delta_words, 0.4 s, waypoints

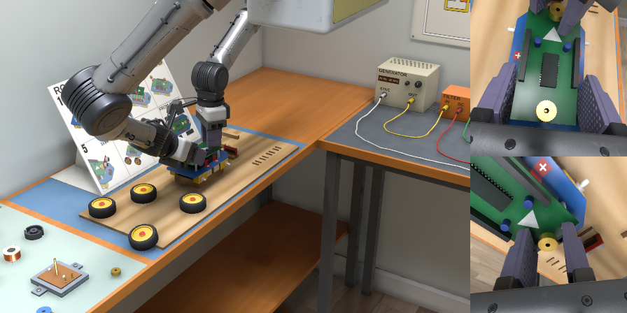R -68 725 1579, 0 100 1, -37 -1 93, 28. L -121 731 1503, 47 58 67, 82 0 -57, 63. Base. Camera 1672, 0 44 90, 100 1 0

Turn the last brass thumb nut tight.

R left 1 tipaway 0 close 28 L right 0 tipaway 0 close 15 B500500500
